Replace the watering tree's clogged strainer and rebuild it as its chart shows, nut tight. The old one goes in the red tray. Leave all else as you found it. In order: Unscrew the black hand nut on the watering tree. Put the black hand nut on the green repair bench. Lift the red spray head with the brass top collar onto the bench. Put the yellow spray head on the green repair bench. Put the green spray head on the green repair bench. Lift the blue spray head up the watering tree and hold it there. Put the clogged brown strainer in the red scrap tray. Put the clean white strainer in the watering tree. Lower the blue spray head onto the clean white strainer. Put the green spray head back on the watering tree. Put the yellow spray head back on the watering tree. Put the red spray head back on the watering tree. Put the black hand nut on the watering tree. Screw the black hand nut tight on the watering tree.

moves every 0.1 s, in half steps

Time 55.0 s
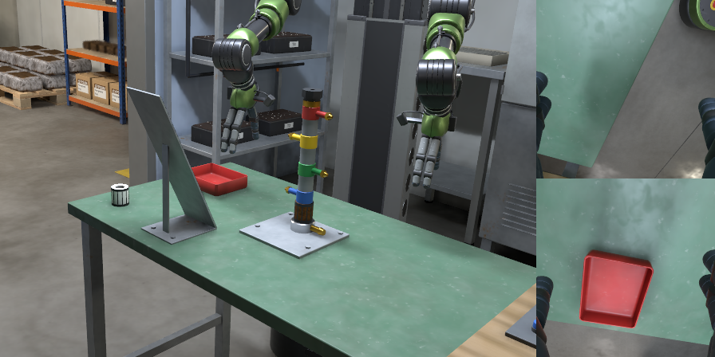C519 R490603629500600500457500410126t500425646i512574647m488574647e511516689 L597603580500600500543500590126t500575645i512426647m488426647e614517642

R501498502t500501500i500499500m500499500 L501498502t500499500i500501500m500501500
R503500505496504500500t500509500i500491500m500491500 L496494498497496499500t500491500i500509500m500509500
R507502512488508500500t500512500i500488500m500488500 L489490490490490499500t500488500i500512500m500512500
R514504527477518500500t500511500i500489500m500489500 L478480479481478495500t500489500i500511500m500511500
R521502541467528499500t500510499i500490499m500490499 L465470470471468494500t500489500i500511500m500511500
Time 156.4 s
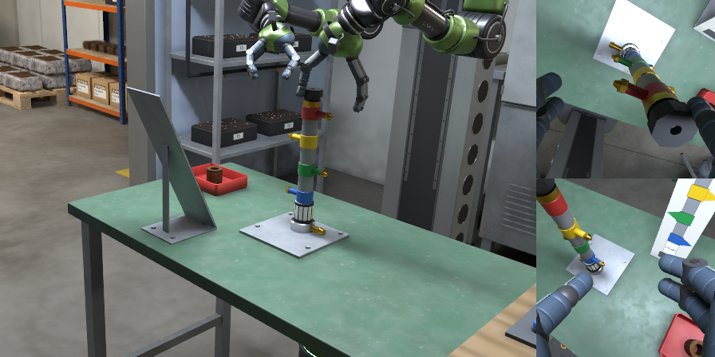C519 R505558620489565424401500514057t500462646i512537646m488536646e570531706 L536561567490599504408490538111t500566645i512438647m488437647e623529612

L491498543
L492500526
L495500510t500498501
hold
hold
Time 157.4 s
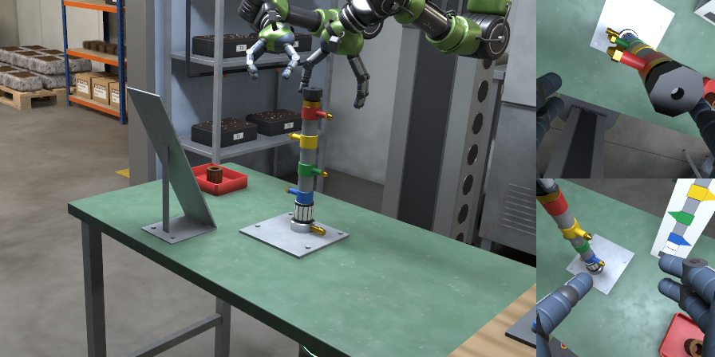C519 R505558620489564424401500514057t500462646i512537646m488536646e569531706 L540561575490599504409489540110t500564645i512438647m488437647e628531616

L589498469
L552498451
L508500455
L479500459
L475500459
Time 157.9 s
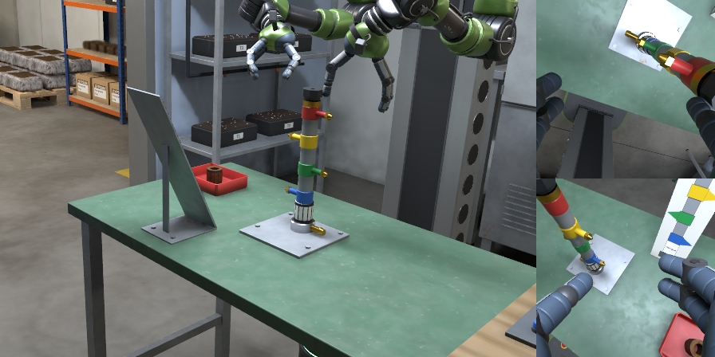C519 R505558620489564424401500514057t500462646i512537646m488536646e569531706 L549561568490599505409489540107t500562646i512438647m488437647e630531616

L467498462
L460498473
L453498492t500506499
L451498511t500508499
L458500531t500510498
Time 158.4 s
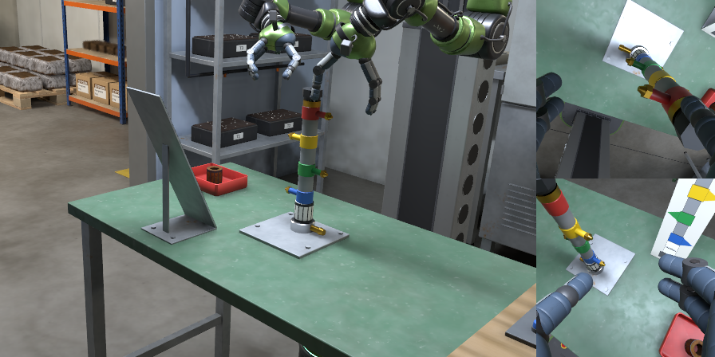C519 R505558620489565424401500514057t500462646i512537646m488536646e569531706 L541561562490599504409489539105t500559647i512438647m488437647e623529610

L469498545
L490500556t500509498
L508498559t500505498
L526498550
L538500535t500497501
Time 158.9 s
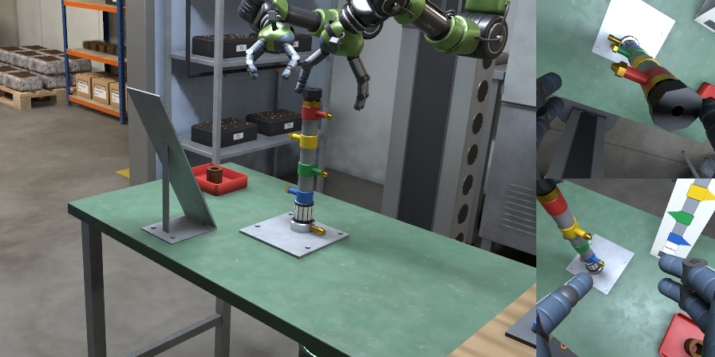C519 R505558621489564424401500514057t500462646i512537646m488536646e570531706 L538561571490599504409489539117t500572643i512438647m488437647e625530614

L545502517t500495502
L549502500t500493502
L546502479t500491503
L538502463t500489503
L520500448t500487503
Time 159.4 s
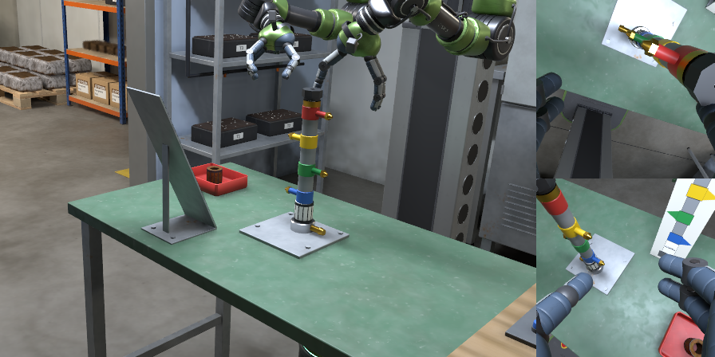C519 R505558621489564424401500514057t500462646i512537646m488536646e569531706 L547561572490599505410489542116t500571644i512438647m488437647e631531617

L498500440t500488503
L474502439t500490502
L459506457t500498501
L452502483t500502500
L455498507t500505499
